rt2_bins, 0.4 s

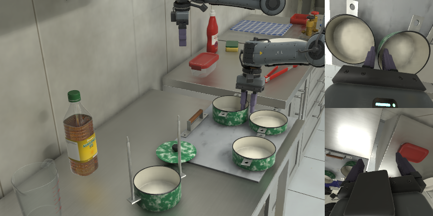R 523 -233 245, 0 0 -100, 0 -100 0, 94. L 286 48 64, 8 19 -98, 92 -40 0, 24. Base. Camera 509 1449 797, 6 -89 -46, -100 -5 -4

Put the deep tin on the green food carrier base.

0 128 128 128 128 128 128 0 128 128 128 128 128 128 247 128 128 128
